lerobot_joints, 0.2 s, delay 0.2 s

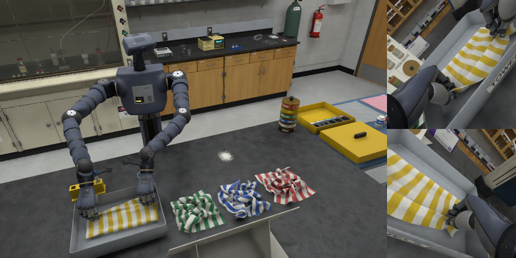R joints 86 27 -110 50 -102 32 -146, 772 -245 24, 10 0 -100, 99 7 10, 0, tips 15 39 126, 23 54 127, 3 52 127, -13 48 122, -27 48 110. L joints 75 0 -85 43 47 -48 45, 741 -33 23, 10 -2 -100, -97 20 -10, 0, tips 15 -34 125, 21 -48 125, 4 -49 127, -13 -47 122, -28 -49 109. Torso joints 727. Base. Camera 1571 103 899, -84 11 -52, 16 99 -5
{"right_j1.pos": 85.6, "right_j2.pos": 27.2, "right_j3.pos": -110.1, "right_j4.pos": 50.4, "right_j5.pos": -102.4, "right_j6.pos": 31.6, "right_j7.pos": -146.1, "right_grip.pos": 0, "right_thumb_x.pos": 15.4, "right_thumb_y.pos": 39.4, "right_thumb_z.pos": 126.1, "right_index_x.pos": 22.7, "right_index_y.pos": 54.0, "right_index_z.pos": 126.7, "right_middle_x.pos": 2.9, "right_middle_y.pos": 52.3, "right_middle_z.pos": 127.0, "right_ring_x.pos": -12.7, "right_ring_y.pos": 47.6, "right_ring_z.pos": 122.3, "right_little_x.pos": -27.1, "right_little_y.pos": 48.5, "right_little_z.pos": 109.5, "left_j1.pos": 74.8, "left_j2.pos": -0.1, "left_j3.pos": -85.0, "left_j4.pos": 43.4, "left_j5.pos": 47.0, "left_j6.pos": -48.3, "left_j7.pos": 44.7, "left_grip.pos": 0, "left_thumb_x.pos": 15.0, "left_thumb_y.pos": -34.3, "left_thumb_z.pos": 125.3, "left_index_x.pos": 20.7, "left_index_y.pos": -48.2, "left_index_z.pos": 124.9, "left_middle_x.pos": 3.7, "left_middle_y.pos": -49.4, "left_middle_z.pos": 126.9, "left_ring_x.pos": -12.9, "left_ring_y.pos": -47.1, "left_ring_z.pos": 122.0, "left_little_x.pos": -28.0, "left_little_y.pos": -48.9, "left_little_z.pos": 109.3, "t1.pos": 727.0, "forward.pos": 0.0, "left.pos": 0.0, "turn_left.pos": 0.0}

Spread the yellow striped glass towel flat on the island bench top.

{"right_j1.pos": 85.7, "right_j2.pos": 27.0, "right_j3.pos": -110.2, "right_j4.pos": 50.1, "right_j5.pos": -102.6, "right_j6.pos": 31.6, "right_j7.pos": -145.7, "right_grip.pos": 0, "right_thumb_x.pos": 18.0, "right_thumb_y.pos": 67.2, "right_thumb_z.pos": 115.3, "right_index_x.pos": 20.0, "right_index_y.pos": 38.1, "right_index_z.pos": 120.2, "right_middle_x.pos": 4.3, "right_middle_y.pos": 43.0, "right_middle_z.pos": 122.2, "right_ring_x.pos": -12.4, "right_ring_y.pos": 47.2, "right_ring_z.pos": 121.8, "right_little_x.pos": -27.0, "right_little_y.pos": 48.4, "right_little_z.pos": 109.5, "left_j1.pos": 75.1, "left_j2.pos": -0.1, "left_j3.pos": -84.8, "left_j4.pos": 43.3, "left_j5.pos": 47.0, "left_j6.pos": -48.4, "left_j7.pos": 44.6, "left_grip.pos": 0, "left_thumb_x.pos": 17.2, "left_thumb_y.pos": -60.0, "left_thumb_z.pos": 115.4, "left_index_x.pos": 19.5, "left_index_y.pos": -35.7, "left_index_z.pos": 119.2, "left_middle_x.pos": 4.9, "left_middle_y.pos": -40.3, "left_middle_z.pos": 121.8, "left_ring_x.pos": -12.8, "left_ring_y.pos": -46.8, "left_ring_z.pos": 121.9, "left_little_x.pos": -27.8, "left_little_y.pos": -49.4, "left_little_z.pos": 109.3, "t1.pos": 726.9, "forward.pos": 0.0, "left.pos": 0.0, "turn_left.pos": 0.0}
